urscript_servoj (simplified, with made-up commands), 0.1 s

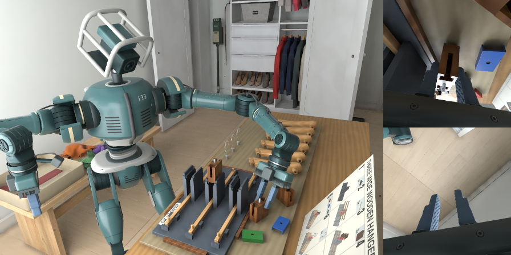R joints 126 75 -114 114 -78 96 -52, 384 -357 170, 1 -1 -100, 100 0 1, 26. L joints 85 48 -91 64 117 -72 -68, 584 278 63, 9 -49 -87, 98 19 -1, 27. Torso joints 347. Base. Camera 1189 -259 678, -82 40 -40, 46 89 -6
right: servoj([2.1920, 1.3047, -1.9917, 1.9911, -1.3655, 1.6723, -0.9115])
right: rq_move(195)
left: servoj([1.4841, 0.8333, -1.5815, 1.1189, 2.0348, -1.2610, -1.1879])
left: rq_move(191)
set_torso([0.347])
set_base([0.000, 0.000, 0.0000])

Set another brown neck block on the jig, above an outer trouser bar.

right: servoj([2.1929, 1.3057, -1.9913, 1.9920, -1.3653, 1.6732, -0.9114])
left: servoj([1.5477, 0.8528, -1.5977, 1.1589, 2.0444, -1.2850, -1.1317])
left: rq_move(254)
set_base([0.000, 0.000, 0.0003])
